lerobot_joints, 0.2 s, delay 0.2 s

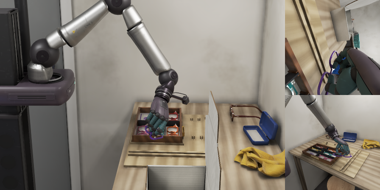R joints -3 56 -10 91 134 -62 -87, 475 -173 73, -53 -17 -83, 25 -97 3, 9, tips 18 29 107, 18 62 108, 7 44 67, -10 41 59, -21 40 54. Torso joints 726. Base. Camera 469 -1728 731, -1 95 -31, 100 1 -1
{"j1.pos": -3.0, "j2.pos": 55.8, "j3.pos": -9.5, "j4.pos": 90.6, "j5.pos": 134.3, "j6.pos": -61.6, "j7.pos": -86.6, "grip.pos": 9, "thumb_x.pos": 17.7, "thumb_y.pos": 29.5, "thumb_z.pos": 106.9, "index_x.pos": 18.2, "index_y.pos": 62.4, "index_z.pos": 108.4, "middle_x.pos": 6.5, "middle_y.pos": 43.9, "middle_z.pos": 66.9, "ring_x.pos": -9.9, "ring_y.pos": 40.6, "ring_z.pos": 59.4, "little_x.pos": -21.0, "little_y.pos": 39.6, "little_z.pos": 54.1, "t1.pos": 725.9, "forward.pos": 0.0, "left.pos": 0.0, "turn_left.pos": 0.0}

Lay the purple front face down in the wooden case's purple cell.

{"j1.pos": -17.5, "j2.pos": 47.7, "j3.pos": -12.7, "j4.pos": 110.3, "j5.pos": 109.8, "j6.pos": -43.7, "j7.pos": -79.4, "grip.pos": 0, "thumb_x.pos": 16.7, "thumb_y.pos": 32.6, "thumb_z.pos": 105.0, "index_x.pos": 18.8, "index_y.pos": 58.8, "index_z.pos": 106.9, "middle_x.pos": 6.5, "middle_y.pos": 43.8, "middle_z.pos": 66.9, "ring_x.pos": -10.4, "ring_y.pos": 41.0, "ring_z.pos": 58.7, "little_x.pos": -20.5, "little_y.pos": 40.3, "little_z.pos": 53.4, "t1.pos": 725.7, "forward.pos": -0.2, "left.pos": 0.2, "turn_left.pos": 0.0}
